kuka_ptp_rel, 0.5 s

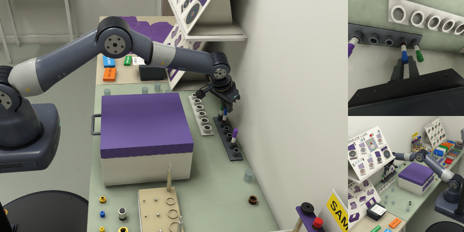R joints -1 69 33 13 57 -32, 792 55 97, 35 19 -92, -47 88 0, 15. Torso joints 494. Base. Camera 400 -862 792, 16 78 -61, 99 -16 6

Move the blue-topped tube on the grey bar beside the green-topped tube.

PTP_REL {A1 0.07, A2 0.39, A3 0.59, A4 0.46, A5 -1.18, A6 -0.51}
GRIP(29.7)
